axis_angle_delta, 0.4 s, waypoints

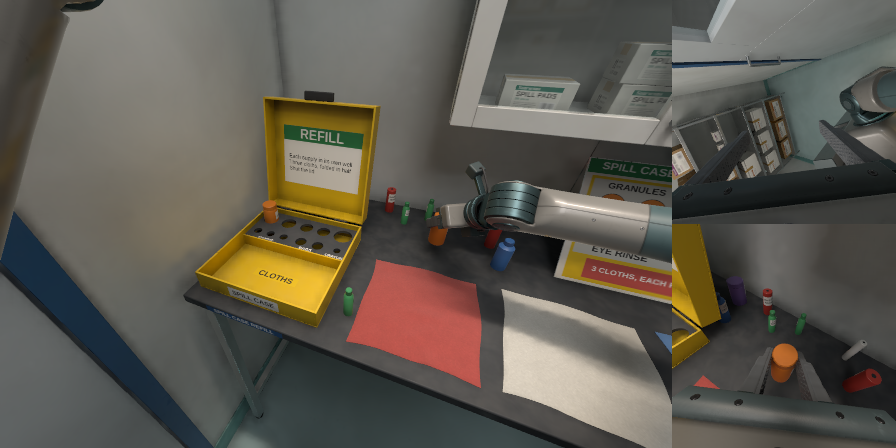R 708 -299 95, 75 6 -66, 8 -100 0, 41. L 48 289 666, -63 24 -73, 63 -39 -67, 128. Base. Head -2 36. Camera 142 -5 512, 81 -3 -59, -4 -100 0

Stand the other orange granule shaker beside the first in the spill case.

right position: -2.3 8.4 2.2; rotation: 0.00 0.02 1.00 11.9; gripper: 3.7
left position: 0.0 0.0 0.0; rotation: -1.00 0.01 -0.04 0.1
base: 0.0 0.0 0.0
